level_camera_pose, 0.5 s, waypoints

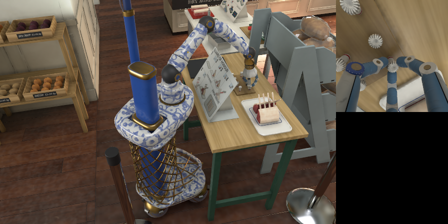R 490 1133 1513, 17 99 4, 64 -8 -77, 18, tips 0 -16 147, 15 9 147, -15 9 147. Base. Camera 1182, -3 66 75, 100 5 0
R622783628517599504564492423018t500500500i500500500m500500500 B500500500

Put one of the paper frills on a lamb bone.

R622783628517599504564492423001t500504498i494496497m506496497
